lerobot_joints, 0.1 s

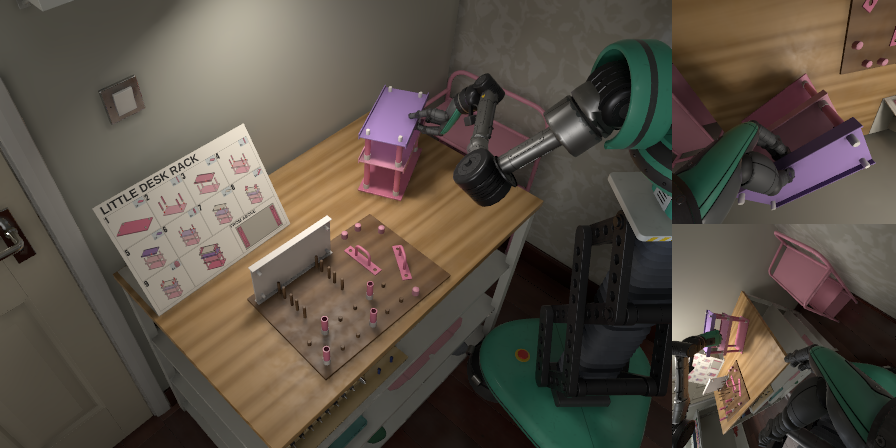R joints 8 55 -32 118 -81 56 -119, 306 -51 255, -49 86 -13, 64 26 -72, 96, tips 15 -12 123, 21 106 124, 4 106 125, -13 107 122, -28 104 102. L joints -4 45 -6 107 -1 -88 -92, 402 522 201, 34 93 -14, -2 15 99, 3, tips 14 -35 124, 23 -52 125, 6 -53 124, -10 -43 56, -22 -42 51. Torso joints 381. Base. Camera -848 728 1152, 68 0 -74, 0 -100 -1
{"right_j1.pos": 8.3, "right_j2.pos": 54.6, "right_j3.pos": -31.9, "right_j4.pos": 118.3, "right_j5.pos": -80.9, "right_j6.pos": 56.4, "right_j7.pos": -119.5, "right_grip.pos": 100, "right_thumb_x.pos": 15.0, "right_thumb_y.pos": -12.1, "right_thumb_z.pos": 123.1, "right_index_x.pos": 21.1, "right_index_y.pos": 105.7, "right_index_z.pos": 124.2, "right_middle_x.pos": 4.0, "right_middle_y.pos": 106.3, "right_middle_z.pos": 125.3, "right_ring_x.pos": -12.5, "right_ring_y.pos": 106.7, "right_ring_z.pos": 121.6, "right_little_x.pos": -28.1, "right_little_y.pos": 104.4, "right_little_z.pos": 102.2, "left_j1.pos": -3.5, "left_j2.pos": 45.0, "left_j3.pos": -6.4, "left_j4.pos": 107.2, "left_j5.pos": -1.2, "left_j6.pos": -87.6, "left_j7.pos": -91.5, "left_grip.pos": 3, "left_thumb_x.pos": 14.4, "left_thumb_y.pos": -35.4, "left_thumb_z.pos": 124.2, "left_index_x.pos": 22.7, "left_index_y.pos": -52.3, "left_index_z.pos": 124.8, "left_middle_x.pos": 6.4, "left_middle_y.pos": -53.4, "left_middle_z.pos": 124.3, "left_ring_x.pos": -9.9, "left_ring_y.pos": -43.0, "left_ring_z.pos": 55.8, "left_little_x.pos": -21.9, "left_little_y.pos": -41.9, "left_little_z.pos": 50.5, "t1.pos": 380.7, "forward.pos": 0.0, "left.pos": 0.0, "turn_left.pos": 0.0}

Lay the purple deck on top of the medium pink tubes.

{"right_j1.pos": 8.3, "right_j2.pos": 54.6, "right_j3.pos": -31.9, "right_j4.pos": 118.3, "right_j5.pos": -80.9, "right_j6.pos": 56.4, "right_j7.pos": -119.5, "right_grip.pos": 100, "right_thumb_x.pos": 14.9, "right_thumb_y.pos": -12.0, "right_thumb_z.pos": 123.1, "right_index_x.pos": 21.1, "right_index_y.pos": 105.6, "right_index_z.pos": 124.3, "right_middle_x.pos": 3.9, "right_middle_y.pos": 106.3, "right_middle_z.pos": 125.3, "right_ring_x.pos": -12.6, "right_ring_y.pos": 106.7, "right_ring_z.pos": 121.6, "right_little_x.pos": -28.2, "right_little_y.pos": 104.3, "right_little_z.pos": 102.2, "left_j1.pos": -3.5, "left_j2.pos": 44.9, "left_j3.pos": -6.5, "left_j4.pos": 107.1, "left_j5.pos": -1.3, "left_j6.pos": -87.5, "left_j7.pos": -91.5, "left_grip.pos": 8, "left_thumb_x.pos": 14.4, "left_thumb_y.pos": -31.8, "left_thumb_z.pos": 124.2, "left_index_x.pos": 22.7, "left_index_y.pos": -57.3, "left_index_z.pos": 124.8, "left_middle_x.pos": 6.4, "left_middle_y.pos": -58.0, "left_middle_z.pos": 124.3, "left_ring_x.pos": -10.0, "left_ring_y.pos": -43.2, "left_ring_z.pos": 55.7, "left_little_x.pos": -21.4, "left_little_y.pos": -41.5, "left_little_z.pos": 50.8, "t1.pos": 380.8, "forward.pos": -0.1, "left.pos": 0.1, "turn_left.pos": 0.0}
